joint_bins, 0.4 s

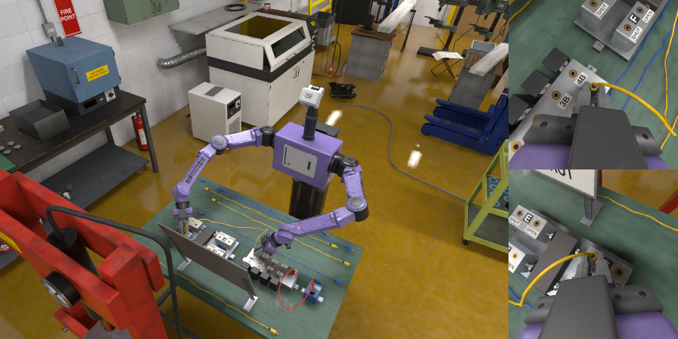R joints 94 41 60 52 -23 -50 -42, 719 -313 926, 46 43 -78, 68 -73 0, 15. L joints 92 36 69 88 -67 -37 -6, 601 52 910, 31 -55 -78, -87 -49 -1, 15. Torso joints 766. Base. Camera 1423 556 2244, -64 -42 -64, -56 83 2

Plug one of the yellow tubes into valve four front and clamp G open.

137 137 124 146 121 138 129 80 133 133 126 138 123 134 132 80 128 128 128 128
